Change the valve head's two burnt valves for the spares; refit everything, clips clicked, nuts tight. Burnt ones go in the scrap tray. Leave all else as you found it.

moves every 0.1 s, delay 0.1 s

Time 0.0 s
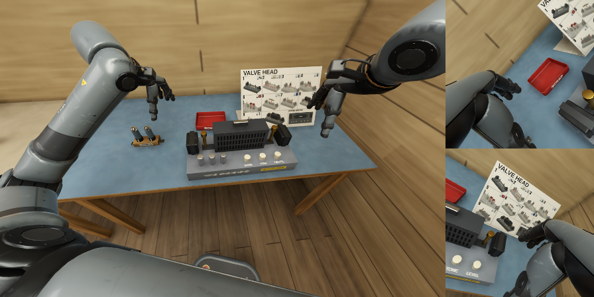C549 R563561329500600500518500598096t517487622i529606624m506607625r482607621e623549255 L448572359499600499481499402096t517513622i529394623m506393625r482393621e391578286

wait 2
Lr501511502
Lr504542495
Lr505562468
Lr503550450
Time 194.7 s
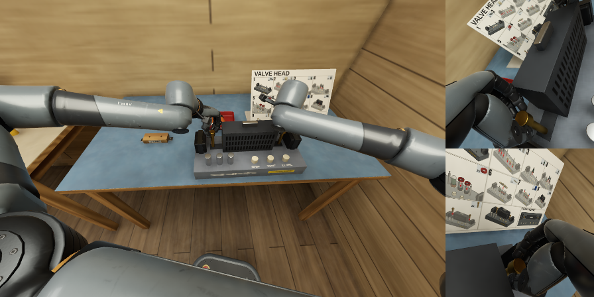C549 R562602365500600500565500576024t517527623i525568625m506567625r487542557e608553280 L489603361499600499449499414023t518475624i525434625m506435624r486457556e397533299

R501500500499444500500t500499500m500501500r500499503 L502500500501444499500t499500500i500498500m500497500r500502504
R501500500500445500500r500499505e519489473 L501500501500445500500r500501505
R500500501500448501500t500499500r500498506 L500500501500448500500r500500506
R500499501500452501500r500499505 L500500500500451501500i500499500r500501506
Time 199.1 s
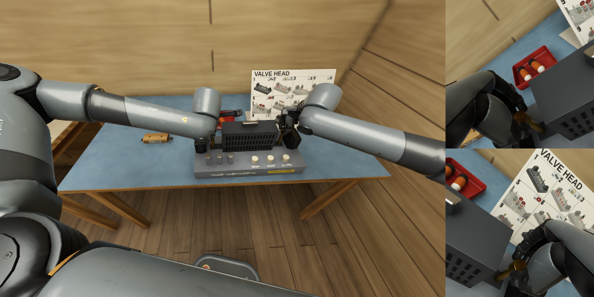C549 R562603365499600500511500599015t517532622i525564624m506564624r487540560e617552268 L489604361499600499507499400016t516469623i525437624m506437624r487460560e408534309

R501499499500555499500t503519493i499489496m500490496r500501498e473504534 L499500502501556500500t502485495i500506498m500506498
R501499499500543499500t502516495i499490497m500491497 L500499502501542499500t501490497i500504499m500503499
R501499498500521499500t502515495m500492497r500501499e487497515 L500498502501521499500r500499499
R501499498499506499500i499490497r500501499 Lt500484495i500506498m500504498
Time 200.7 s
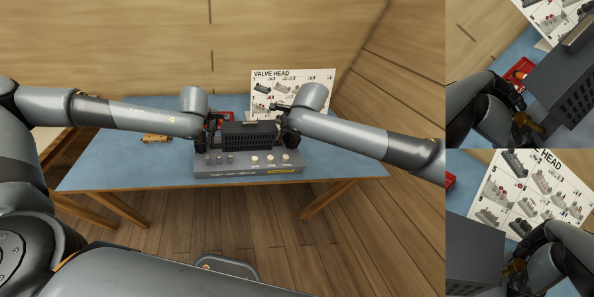C549 R562602365501600499522501598023t518529623i525568624m506568624r487541557e614554272 L489603361500600499496499400024t517475623i525433624m506434624r486458557e401535304

R500500501500446501500 L500500500500446500500t500500501m500498501r500502506
R500500501500451501500t500499500i500499500e503487496 L500500500500451500500t499500501r500501505
R500499501500455501500t499498501i500501500r500499507 L500500499499455501500t499501500i500499500r500501505
R499498501500463501500t499502501i500496500m500496500r500499509 L500500499499464501500t500495500i500504500m500505500e532502513
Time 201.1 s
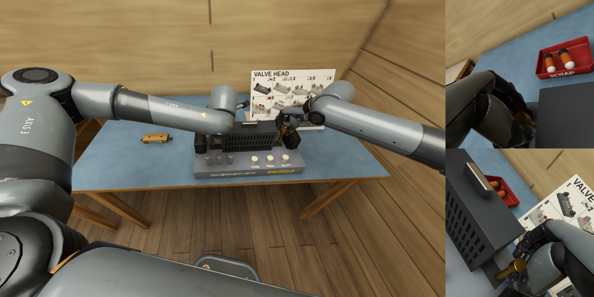C549 R562604365501600499448501586023t518528623i525568624m506568624r487541558e618550266 L489604361501600501566500425026t517475624i525433624m506432625r487460564e417538315

R498499500500475501500 L500501499499476501500t500495500i500504500e523494507
R499499500500487501500i500496500m500496500 L500500499500487501500i500504500
Rt500508498i500498499m500498499 L500499499500495500500t501493498i500502499m500503498e506494501
R500500500500510500500t501521493i499492498m500492497r500500498 L500499499500510500500t502480493i499509497m500510495r500500497
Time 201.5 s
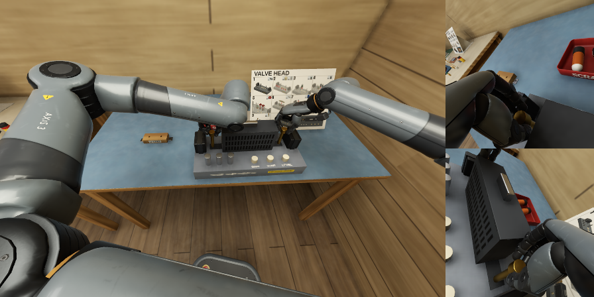C549 R562603365500600500424500565019t517528624i525565624m506564625r487540566e616550269 L488603361500600500586501449020t517472624i525435625m506435625r487460567e426537318

R500500500500528499500t502522492m500492496r500500497 L500499500500528500500t504470487i499514495m500515493
R499499500500540500500t502522492i499492497m500491496r500500497 L499499500500540500500t503472488i499514495r500500497
R499499500501544500500t502522492i499490497m500490496r500500497 L499499501500544500500t503471488i499516495m500516493r500500497
R500499500501545500500t502523491i499488496m500488495r500500497 L499498501500545500500t503472489i499515495r500500497
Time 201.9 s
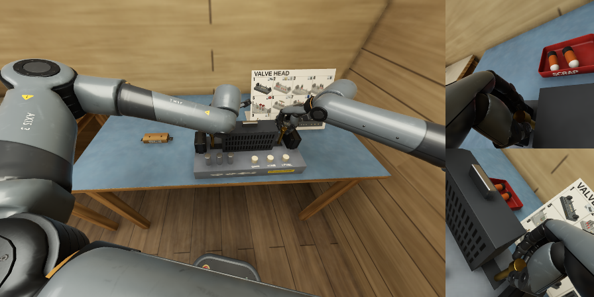C549 R562603365500600499465501594016t517531623i525564624m506564624r487541563e618548266 L489604361500600500550500414015t517469623i525437624m506437624r487460563e416535314

R500499500501548500500t503523492i499489497r500500497 L499498501500548500500t503473489i499513495m500514494r500500497
R500499500500552500500t503521493m500489496r500500497 L499499501501552500500t503477492i499511497m500511496r500500497
R500499500501555500500 L499499501501555500500t502481494i499508498m500509497
R501499500501556500500t502518494i499490497m500490496r500501498 L500499502501555500500t501484495i499507498m500507497r500499498e475492476
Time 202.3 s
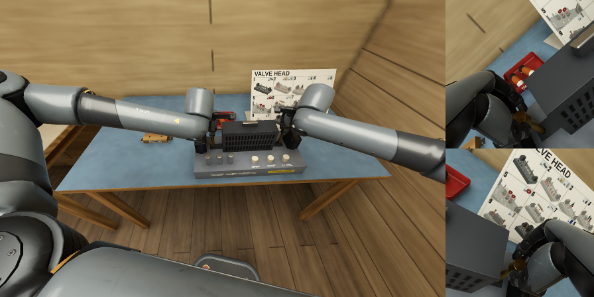C549 R562603365500600500538500592016t517532623i525564624m506564624r487541559e614553273 L489604361499600499478499403016t518470623i525437624m506437624r487460559e401535303

R501499499500548500500t501510497i500494499m500494498r500500499 L500498502501548500500t500491497i500504498m500504498r500500499
R501499499500531500500t500501500i500499500m500499500r500500501 L500498502501532499500t500499500i500501500m500501500r500500501
R501499498499516500500t500499500i500501500m500501500 L501498502501516499500t499500500i500499500m500499500
R501499498499507500500t500499500i500501500m500502500 L501498501500506499500t499500500i500498500m500498500
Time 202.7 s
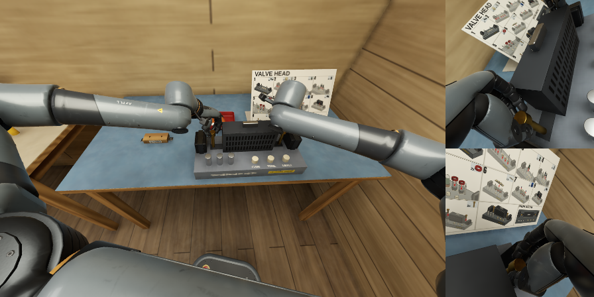C549 R562603365500600501577500564018t517530624i525565625m506565625r487541559e607555281 L489604361500600500435500424019t518472624i525437624m506438624r487460559e397532298

R500499499499492500500t500499499i500501499m500502499 L500499500499492500500t499500499i500497500m500497500
R499500501499470500500t500498500i500502500m500503500e518493482 L499500501499471500500t500500499i500497500m500496500
R500501500500454500500i500502500m500501500 L500501500500455500500t500501499i500499500
R501500499500447500500t500497500i500501500r500500501 L501500499501447500500
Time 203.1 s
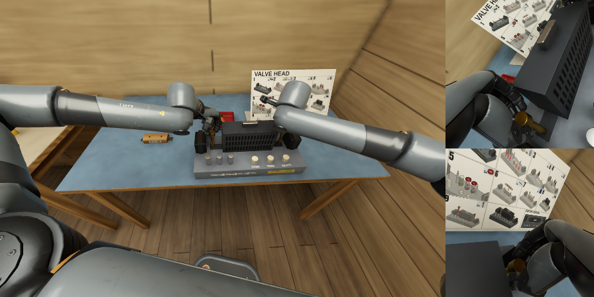C549 R562603365500600499559500581023t517528623i525568625m506568624r487541559e609555279 L489604361500600499455499411024t517474623i525433624m506434624r487460559e398533299

R501500499500445500500i500499500r500499504e523489469 L502499499500444500500
R501500500500447501500t499498500i500499500m500501500r500499505 L501500501500446500500m500499500r500500502
R500500501500449501500r500500505 L500501501500449500500i500499500r500500505
R500500501500452501500e503486495 L500500500500453500500t500500501r500500505e538504522
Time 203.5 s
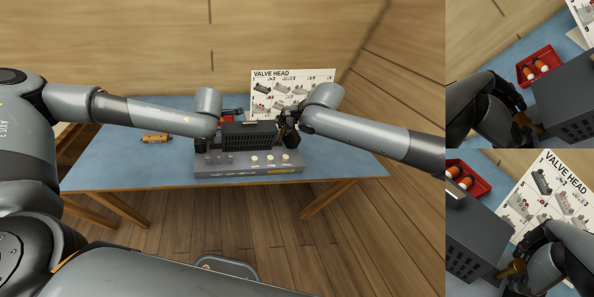C549 R562603365501600499485501599026t517526623i525568625m506568624r487540564e617550267 L489603361501600500532500405025t517475623i525434624m506432624r487460561e408536309

R500499501500455501500 L500500499500455501500i500498500r500500504
R500498500500461501500t500504500i500495500m500496500r500500501 L500500499499460501500t499498501i500503501m500504501r500500503e534504515
R499499500500471501500t500505500r500500501 L500500499499472501500t500495500m500505500e525496509
R499499500500483501500m500495500 L500500499500484501500t500495500i500504500e516490504
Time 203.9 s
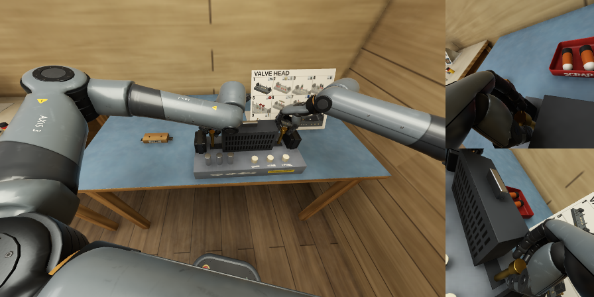C549 R562603365501600500431501572022t517527623i525566625m506566624r487540566e617547267 L489603361500600500581500441023t517474624i525434625m506434625r487460566e423538317

R499499500500493501500t501507498i500497499m500498499 L500500499500493500500t501492498i500503499m500504498
R500500500500505500500t502520494i499491497m500492497r500500497 L500499499500505500500t501483495i499508498m500508497r500500497
R500500500500523500500t503525491i499488496m500490495 L500500500500523500500t502477492i499511496m500511495
R500499500500537499500t502521493i499490497m500492497r500500497 L499499500500537500500t502480493r500500497
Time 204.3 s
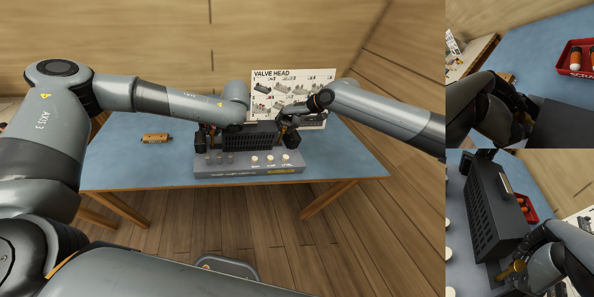C549 R562603365500600499434501575016t517531623i525563624m506564624r487540564e617547268 L489604361500600500578500437016t517469623i525436625m506436624r487460564e424536317

R499499500501543500500t502522492i499489496m500491496r500500497e505507493 L499499500500543500500m500511496r500500497
R499499500501545500500t503523492i499488496m500490496r500500497 L499499501500544501500t502479493i499511497m500511496r500500497
R500499500501547501500t503521492i499489496m500491496r500500497e496522506 L499499501500546501500i499510497r500500497
R500499500501551500500t503519493i499490496r500500497 L499499501501551500500t502480493i499509497m500509496r500500497
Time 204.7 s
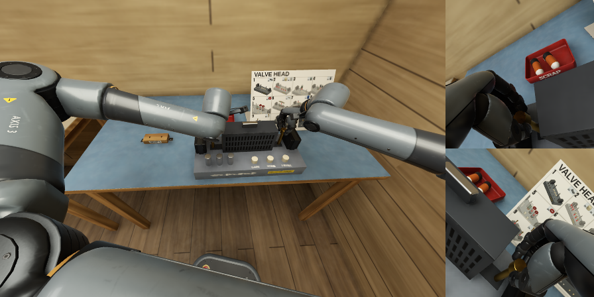C549 R562604365500600499485501599016t516531623i525564624m506564624r487540561e618550266 L489604361499600499532500405016t517470623i525437624m506437624r487460561e413535312

R500499500500555500500t502517494i499491497m500492497 L499499501501555499500t501482495i499507498m500508497
R500499500500555500500i499489497r500501498e475507532 L499499501500555500500t501485495i500506498m500507497r500499498e470494474
R501499499500550499500t502518494m500491496r500501498e473500532 L499499502501549500500t501486496m500506498r500499498
R501499499500530499500m500490496 L500498502501530499500t500487497i500505499m500505498
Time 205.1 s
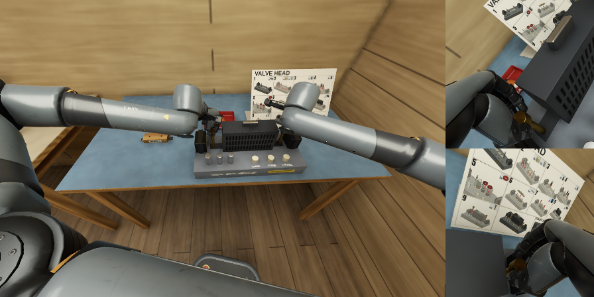C549 R562603365499600500559500581016t517532623i525564624m506565624r487541558e612556275 L489604360499600499456499410017t517470623i525437624m506437624r487459558e399534301

R501499498500511499500m500491496r500501499 L500498502501511499500r500499499
Lt500486496
Rt501516495r500501499 Lt500487496r500499499
R501499498499501500500t501511497i499492498m500494498 L500499502500501499500t500491498i500502499m500503499
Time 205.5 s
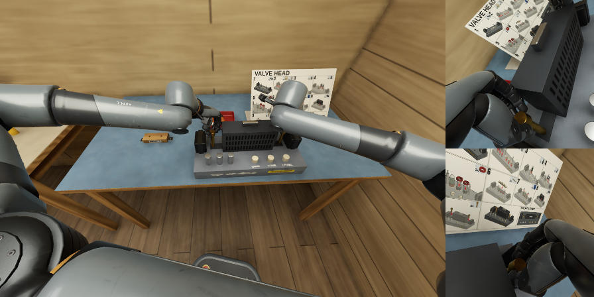C549 R562603365500600501573499569016t517532623i525565625m506564624r487542557e607556280 L489603361500600500440500420017t517471624i525437625m506438624r487458557e397532299

R501499498499506500500t500503499i500498499m500498499r500499500 L500499501500506500500t500498500i500501500m500501500
R501499498499510500500t500499500i500501500m500501500r500499501 L500499501500510500500t500501500i500499500m500499500r500501501
R501499498499507500500i500501500m500501500 Lt500501500i500499500m500498500
R500499499499498500500t500499500i500501500m500502500 L499500501500497500500t500501500i500498500m500497500
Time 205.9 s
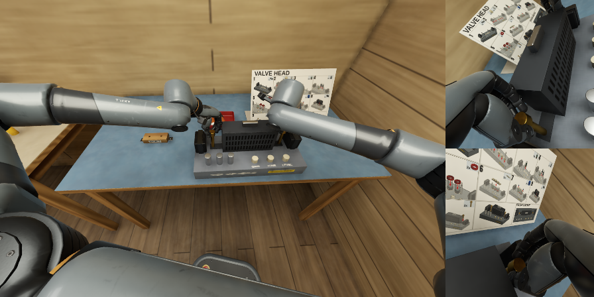C549 R562602365500600501579500562019t517530623i525567625m506565624r487542557e605556282 L489603361500600500433500426020t518474624i525437625m506437624r487458557e397532298

R500500500499477500500t500498500i500502500m500503500 L499500500500477500500t500501500i500497500m500497500
R501501500499458500500m500501500e525491474 L500500499500459500500t500502500i500496500m500497500
R502501499500448501500 L502500499500449500500
R501500499500445501500t500498500r500499503 L502499500500445500500t499500500m500498500r500501504
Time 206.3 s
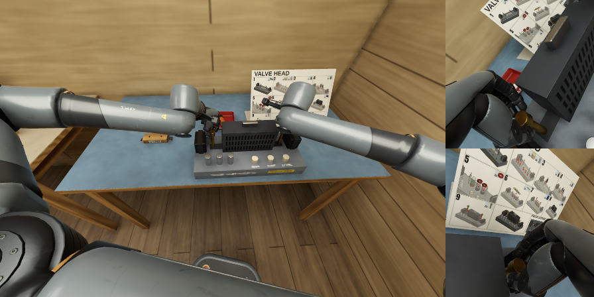C549 R562603365500600500539500592023t517528623i525569625m506567624r487542557e613554273 L489604361500600499477499403026t518476624i525433625m506433625r487458557e401535303

R501501500500446500500i500499500m500501500r500499505 L501500500500446500500r500501505
R500500501500448501500t500498500r500499505e511484483 L500500501500448500500r500501506e537503526
R500499501500451501500r500500505 L500500500500451500500r500500505
R501498500500454501500r500500504 L500500499500454501500r500500504
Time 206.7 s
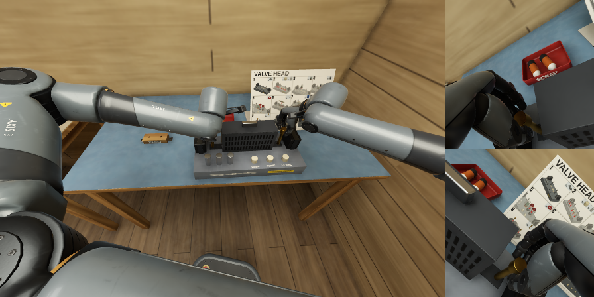C549 R562603365501600499472501596025t517526623i525568625m506568624r487540562e618550266 L489604361501600500544499410027t517475624i525432625m506432624r487460563e411537311

R500499500500458501500t499502501i500496500m500498501r500500504 L501500499500458501500t500495499i500503500m500503500r500500503
R499499501500468501500t499504501i500495500m500496501 L501500500499468501500t500494499i500505500m500505500e529498511
R498499500500480501500t500504500m500495500 L500500500499480501500t500497500i500501500m500501500e519489505
R499499499500490501500t501504499i500497499m500498499 L499499499500490500500t501490498i500503499m500503499r500500499
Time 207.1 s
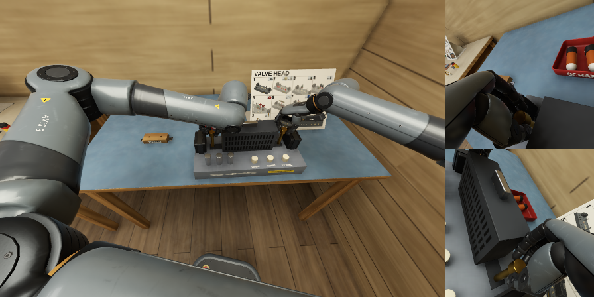C549 R562603365500600500426500567020t517528624i525565625m506565625r487540567e616549268 L489603361500600500585500447020t517472624i525435625m506435625r487460567e426536318

R499499499500500500500t501511497i500494498m500497498r500500497 L499499499500500500500t502478493i499509497m500509496r500500497
R500499500500518500500m500497498 L500500500500517500500t504468486i499515494m500514493
R500499500500534500500t501511497m500496498r500500497 L499500500500534500500t503475490i499512496m500511495r500500497e476493490
R499499500500542500500t501514496i499493498m500494498r500500497 L498499500500543500500t504473489i499513496m500513495r500500497
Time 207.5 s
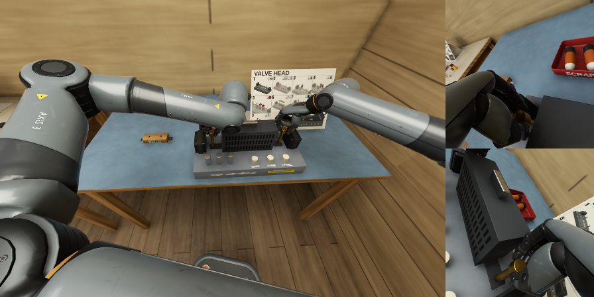C549 R562603365500600499442501582017t517530623i525564625m506565624r487540564e618548267 L489604361500600500571500429016t517468623i525436624m506436624r487460564e422535316

R499499500501545500500t502516495i499491497m500492497r500500497 L499499501501546501500r500500497
R500499500501548500500t503518494i499490497m500491497r500500497 L499499501501547500500t503475490m500511495r500500497
R500499500501552500500i499489497r500500497e490530514 L499499501500551500500t502477492i499510497m500510496r500500497
R500499500500555500500t503516494 L499499502500555500500t502480493i499509497m500508497
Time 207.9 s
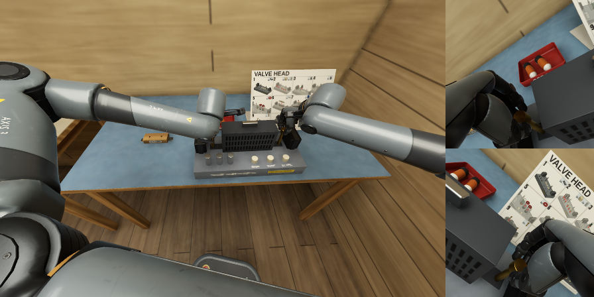C549 R562603365500600499499501600016t516531623i525564625m506565624r487540560e618549267 L489604361500600499518499402016t517469623i525437624m506437624r487460560e410534310

R500499500500555500500t502516495i499490497r500501497 L499499502501556500500t502482494i499508498m500507497r500499498
R500499499500553499500t501512496i499491497m500493497r500501498e473504532 L499499502501553499500t501486496i500506499m500505498
R501499499500540499500t500505499i500497499m500498499r500500501 L500499502501540499500t500494499i500502500m500502500r500500501
R501499498499524499500t500499500i500501500m500501500 L500498502502524499500t499500500i500499500m500499500r500501501
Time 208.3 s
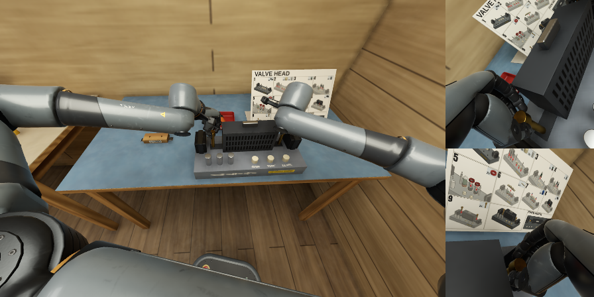C549 R562603365499600501573500568017t517531623i525565625m506565624r487541558e607558280 L489604360500600499440499420017t517471624i525437624m506437624r487459558e398532299

R501498498499511499500t500499500i500501500m500501500 L500499502501511500500t500500499m500498500
R501499498499501499500t500498500i500501500m500502500 L500499501500501500500t500500499i500498500m500498500
R500500499499481500500t500498500i500501500e513494488 L500500501500482500500t500500499i500497500m500497500
R500501500499461500500t500498500i500501500 L500500500500462500500t499500500
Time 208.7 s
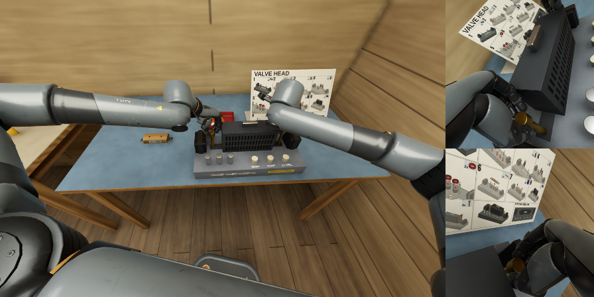C549 R562603365500600500576500564022t517529623i525568625m506567624r487541559e605559282 L489604361500600500436500423022t517473623i525435624m506435624r487460559e397532298

R501501500500449500500 L501500499500449499500i500499500m500499500
R501501500500445500500e525489469 L502499500500445499500
R501500500500444501500t500499500r500499502 L502500500500444500500t500501500r500500501
R500499500500445501500r500499503 L501500501500445501500m500499500r500500503
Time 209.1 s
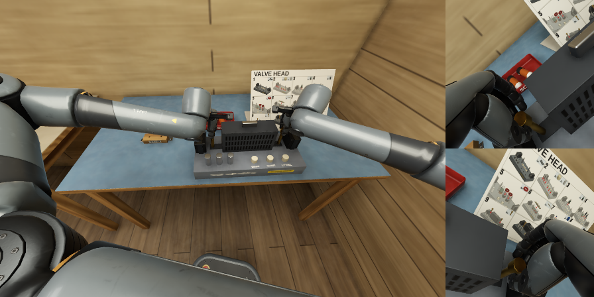C549 R562603365501600499513501599024t517527623i525568625m506568625r487541559e615555271 L489604361501600499504499400024t516474624i525433624m506433624r487460559e402536305

R500499500500448501500t500499500r500500504e506485491 L500500500500448501500e543506526
R501499501500451501500t500499500r500500504 L500500499500452501500i500499500r500500504
R500498501500456501500t500502500i500495499m500497500r500500504 L500500499500457501500t500496500i500502500m500502500r500500505e536503516
R499499500500468501500t500503500i500496499m500498500 L500500499499468501500t500495500i500504500m500504500e527496510
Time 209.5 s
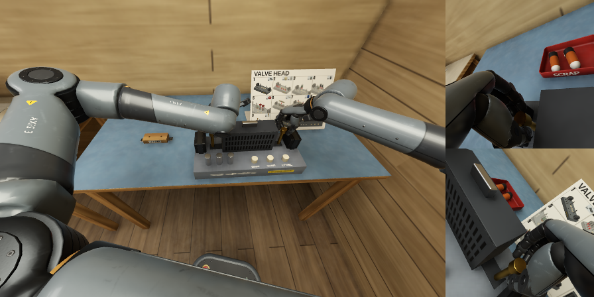C549 R562603365501600499442501582025t517527623i525568625m506568625r487540564e618549266 L489604361500600500571500429025t516474623i525433624m506432624r487460563e419538316

R498499500500481501500t502516496i499491497m500493497r500501499 L501500499499481500500e518491505
R499499500500491501500t500499500i500499500m500499500r500500501 L500500499500491500500t501496499i500501500m500501500
R499499500500501500500t501513496i499493498m500494498r500500499 L500499499500501500500t502483494i499507497m500506497r500500498
R500499500500519499500t503526490i499487496m500488495r500500497 L499500500500519501500t504471488i499514495m500513494r500500497
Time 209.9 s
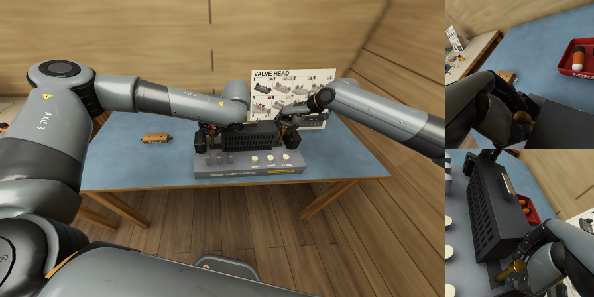C549 R562603365500600500424500565019t517529623i525564624m506565624r487540566e616550269 L489604361500600500586500449019t516471623i525435625m506435624r487460566e427536318

R500499500500535500500r500500497 L499499500500535501500t504471488i499516495m500514494r500500497
R500499500501543500500r500500497 L499499500500543500500t504469487i499516495m500514494r500500497
R500499500501545500500t503527489i499486495m500487495r500500497 L499499501500545500500i499516494r500500497
R500499500501546500500t503529488i499485494m500487494 L498499501501546500500t504472489i499514495m500512495r500500497
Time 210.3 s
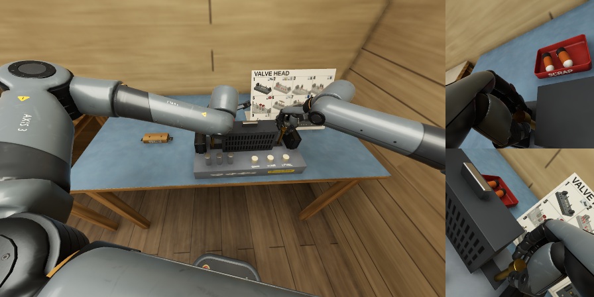C549 R562603365500600499473501596016t517531622i525564624m506564624r487540561e618549266 L489604361500600499543500410015t516469623i525437624m506437623r487460562e414535313

R500499500501550500500t503528489i499485495r500500497 L498499501501550500500t504475491i499511496m500510496r500500497
R500499500500554500500t503525490i499486495m500488494 L498499502500554500500t503478492i499509497m500508497e463495471
R500499500500556500500t502522492i499487496m500489495r500501498 L499499502500556500500t503481493i499508497m500507497r500499498
R501499499500553500500t502518493i499488496m500490496r500501498 L500499502501553500500t502484495i499507498m500505498r500499498
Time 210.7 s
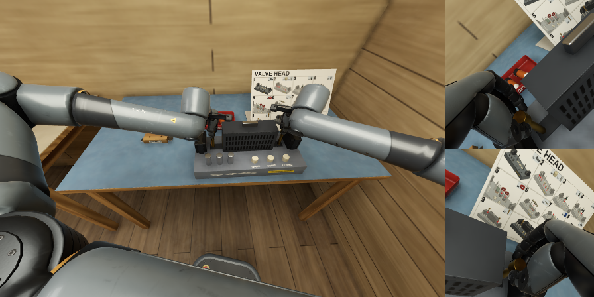C549 R562603365500600500548500588016t517532623i525564624m506564624r487541558e612554275 L489604361499600499468498405016t517469623i525437624m506437624r487459558e400534302

R501499499500534500500t502517494i499489496m500491496 L500498502502534499500t501484495
R501499499500513499500t501516495i499490497m500491497r500501499 L500498502502513499500t501481494i499508498m500506498r500499499
L501498502t501480493m500506497
Rt501517494i499489497r500501499 Lt501479493i499509497r500499499
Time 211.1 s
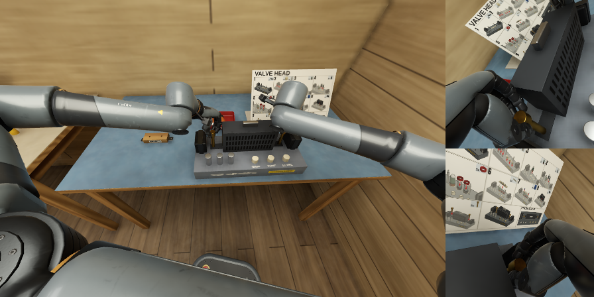C549 R562603365500600501572499569016t517532623i525565624m506564624r487542557e607556280 L489604360500600500441500419016t517470623i525437624m506437624r487458557e397533299

R501499498499501500500t501514495i499491497m500493497 L501498502500501500500t501483495i500507498m500505498
R501499498499505501500t500505499i500496499m500497499 L501498502500506500500t500494498i500503499m500502499
R501499498499510501500t500499500i500501500m500501500r500499501 L501498502501510500500t500501500i500499500m500499500r500501501
R501499498499508500500t500499500i500501500m500501500 L500498502501508499500t500501500i500498500m500498500e501495499
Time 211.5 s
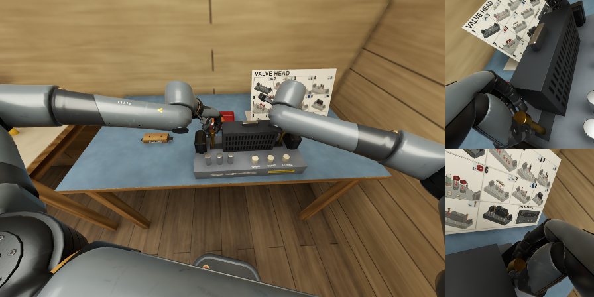C549 R562603365500600501576500565018t517531623i525565625m506565624r486542556e606556281 L489604360500600500436499423018t517472623i525437624m506437623r486458556e397533298

R500499499499501500500t500498500i500501500m500502500 L499499501500501500500t500501500i500497500m500497500
R500500500500481500500t500498500i500501500m500502500 L500500500500482500500i500497500m500497500
R501501500500461500500 L501500500500462500500
R501501499499449500500e529490467 L501500499500449500500
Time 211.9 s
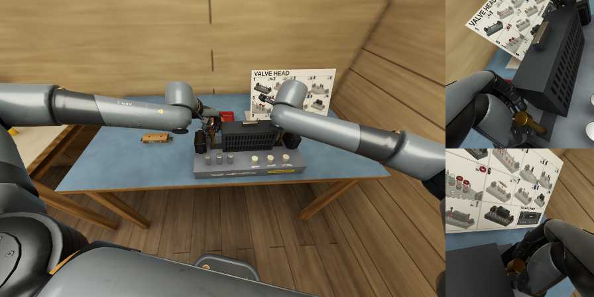C549 R562603365500600500566500575022t517529623i525568625m506567624r487542557e607556280 L489604361500600500447499415023t518474623i525434624m506434623r487459557e397532299

R501500499499445501500t500498500r500500503 L502499500500445499500
R501500500499446501500r500499503 L501499501501446500500
R500500501500448501500e513486481 L500500501500448500500t500501500i500499500m500499501r500501504
R500500501500450501500 L500500500500451500500
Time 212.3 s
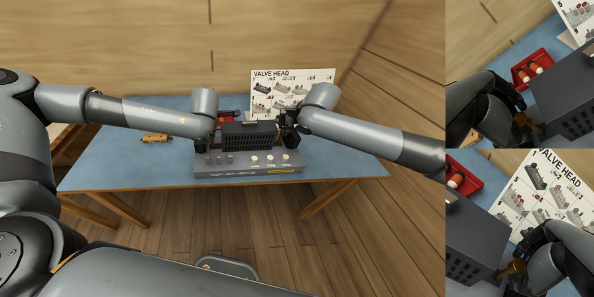C549 R562603365501600499494501600024t517527623i525568625m506567624r487541560e617552268 L489603361500600500523500403024t518474623i525433624m506434623r487459557e406536308

R500499500500453501500m500501500r500500502 L500500499500454501500r500500504
R500499500500457501500t500500501i500498500m500499500r500500507 L500500499499456501500t499499500m500501500r500500507e538506518
R499498501501466502500t500503501i500495500m500495500 L501500499499466501500t499495500i500503500m500504500e530499512
R498498501501477502500r500500504 L501500500500478501500m500504500e520491506
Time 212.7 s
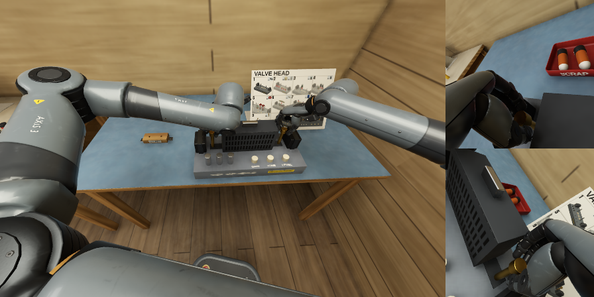C549 R562603365500600500431500572022t517527624i525566625m506566625r487540566e617549268 L489604361500600500581500441023t517473623i525433624m506434624r487460566e424538318

R499499500500489501500t500503499i500498499m500499499 L500499499500489500500i500503500r500500501
R499500499t501513496i500494498m500495498r500500498 L499499499500497500500t501497499i500499500
R500500500500514499500t502523492i499489497m500491496r500500497 L499500500500513500500t502483494i499507498m500508496r500500498
R500500500500532499500t503529488i499486495m500487494r500500497 L500500500500531501500t503475491i499511497m500512495r500500497e478493491
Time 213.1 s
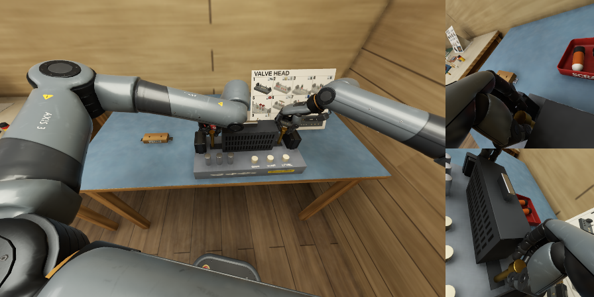C549 R562603365500600500426500567017t517530623i525563624m506564624r487540565e616550269 L489604361500600500585500447019t517471623i525435624m506435625r487460567e427536318

R500499499500541500500t503529488i499486495m500487494r500500497e507501490 L499499500500542500500t502480494i499509498m500510496r500500497
R499499500501545500500t503527489i499485495r500500497 L499499501500546500500t503476491i499510497m500512495r500500497
R500499500501547500500t503525491i499486496m500487495r500500497 L499499501500547500500t503473489i499511496m500513494r500500497
R500499500501550500500t503523492i499488496m500488495r500500497e492522511 L499499501501550500500r500500497
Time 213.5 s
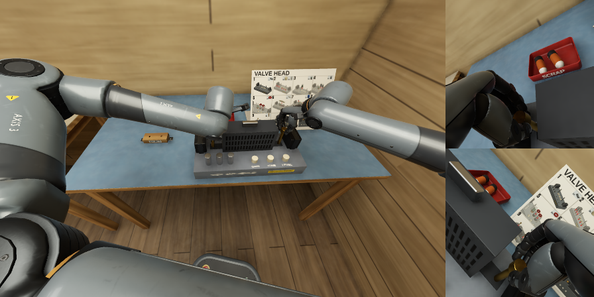C549 R562603365500600500477500597015t517531623i525563624m506564624r487540561e618549266 L489604361500600499539500408016t517469623i525437624m506437624r487460563e415534313

R500500500500555500500t502519493i499489496m500490496 L499499501501554500500r500500497
R501500499500556500500t502515495i499491497m500492497r500501497 L499499502501556500500t503475490i499509497m500511495r500500497
R501499499500554500500t501512497i499493498m500494498e473503533 L499499502501555500500t502478492i499508497m500510496
R501499499500543499500t500505499i500496499m500497499r500500499 L500498502501543500500t501490497i500504499m500504498r500499500
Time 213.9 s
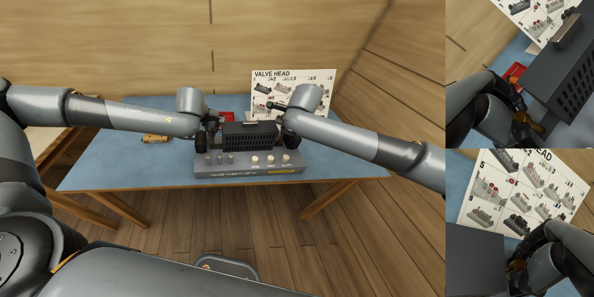C549 R562603365499600500553500585016t517532623i525564625m506564624r487541558e613558274 L489604360499600499462499407016t517469623i525437624m506437624r487459559e400534302

R501499498499527499500t499500500i500499500m500499500r500499502 L501498503501527499500t499500500i500501500m500499500r500500502
R501499498499513500500t500499500i500501500m500501500 L501498502501513499500t499501500i500499500
Rt500499500i500501500 Lt499500500i500498500m500497500
R501500498499486499500t500498499i500501499m500502499e510494491 L500499501500486500500t499500499i500497500m500497500
